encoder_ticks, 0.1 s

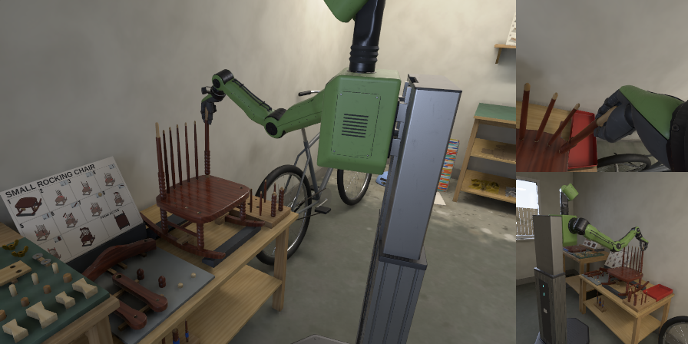R joints 52 26 69 -87 24, 674 -440 438, 4 -4 -100, 77 -64 6, 4, tips 16 36 125, 24 63 126, 6 48 124, -11 42 57. Torso joints 764. Base. Camera 17 917 838, 27 -88 -39, -95 -31 3
2645,2346,2837,1060,2320,4,16,36,125,24,63,126,6,48,124,-11,42,57,764,0,0,2048

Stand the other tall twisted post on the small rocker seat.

2661,2340,2781,1089,2304,0,18,43,123,23,56,124,6,48,124,-11,42,57,764,0,0,2048
